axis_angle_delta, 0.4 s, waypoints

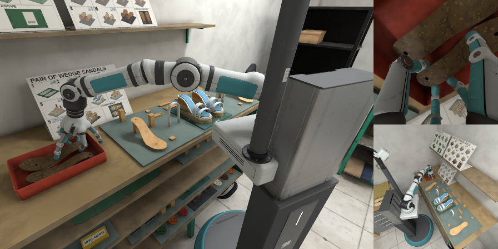R 390 736 41, 10 20 -97, 87 45 18, 47, tips 0 -33 147, 89 -29 145, 19 26 146, -18 23 146, -90 -29 145. Base. Camera -402 577 543, 79 -35 -51, -39 -92 2

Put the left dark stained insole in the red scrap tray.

position: 0.0 0.0 0.1; rotation: -0.05 0.17 0.98 0.4; gripper: 5.0; thumb: 0.0 -0.1 0.0; index: 0.1 0.0 0.0; middle: 0.0 0.1 0.0; ring: -0.1 0.1 0.0; little: -0.1 0.0 -0.1
